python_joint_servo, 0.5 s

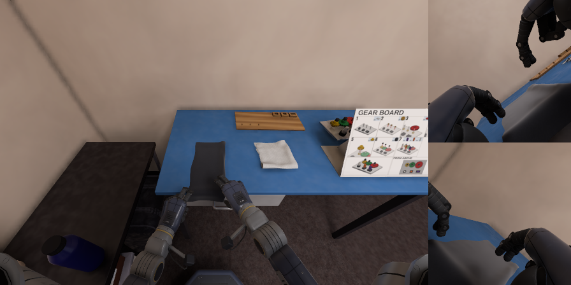R joints -36 -24 8 115 -1 -17 4, 413 -30 900, 54 28 -79, 70 37 61, 72, tips 15 3 124, 24 90 126, 6 90 125, -10 40 66, -21 39 59. L joints -17 -35 0 106 6 13 -6, 392 104 862, 70 -20 -69, -66 19 -73, 55, tips 15 -12 124, 24 -81 125, 6 -81 125, -9 -40 66, -21 -39 60. Torso joints 616. Base. Head 0 46. Camera 111 0 1478, 70 0 -72, 0 -100 0
right.servo_j([-0.621, -0.411, 0.132, 2.002, -0.011, -0.296, 0.064])
right.gripper.move(0.072)
right.move_thumb(0.015, 0.003, 0.124)
right.move_index(0.024, 0.090, 0.126)
right.move_middle(0.006, 0.090, 0.125)
right.move_ring(-0.010, 0.040, 0.066)
right.move_little(-0.021, 0.039, 0.059)
left.servo_j([-0.299, -0.614, 0.000, 1.847, 0.102, 0.226, -0.096])
left.gripper.move(0.055)
left.move_thumb(0.015, -0.012, 0.124)
left.move_index(0.024, -0.081, 0.125)
left.move_middle(0.006, -0.081, 0.125)
left.move_ring(-0.009, -0.040, 0.066)
left.move_little(-0.021, -0.039, 0.060)
torso.move(0.616)
base.move(0.000, 0.000, 0.000)
head.move(0.002, 0.799)

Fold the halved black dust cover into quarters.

right.servo_j([-0.471, -0.506, 0.004, 1.805, -0.073, 0.213, 0.074])
left.servo_j([-0.386, -0.571, 0.036, 1.663, 0.140, 0.525, -0.106])
left.move_index(0.024, -0.082, 0.125)
left.move_ring(-0.010, -0.040, 0.066)
left.move_little(-0.021, -0.039, 0.059)
torso.move(0.615)
